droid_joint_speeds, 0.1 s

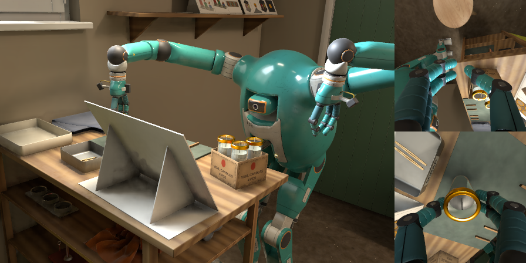R joints 113 65 -83 69 -78 90 -11, 614 -296 136, 0 0 -100, -77 -64 0, 46, tips 0 -30 145, 12 32 146, -12 34 146. L joints 97 120 -59 123 -54 93 27, 320 370 216, -7 -16 -98, 99 -9 -6, 12, tips 0 16 146, 12 -14 146, -12 -14 146. Torso joints 416. Base. Camera 1279 912 546, -63 -71 -32, -76 65 4

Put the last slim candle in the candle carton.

[0.08, 0.01, 0.03, -0.02, 0.02, 0.10, -0.01, 0.76, 0.000, 0.000, 0.000, 0.000, 0.000, 0.000, 0.000, 0.000, 0.000, 0.00, 0.01, 0.00, 0.01, 0.00, 0.00, 0.00, 0.90, 0.000, 0.000, 0.000, 0.000, 0.000, 0.000, 0.000, 0.000, 0.000, 0.000, 0.000, 0.000, 0.00]
